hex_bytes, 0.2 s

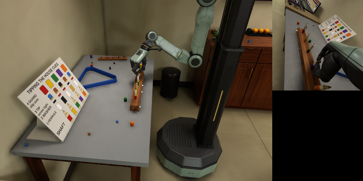R 22 668 1221, -2 100 -2, -74 -3 -67, 3, tips 23 39 129, 24 70 131, 8 54 76, -13 51 67. Base. Camera 767, 0 55 83, 100 -1 0

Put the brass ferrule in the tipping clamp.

7F48007F4800800800E4F7FF7AD80C7F38758028007F38348007F3834800800800
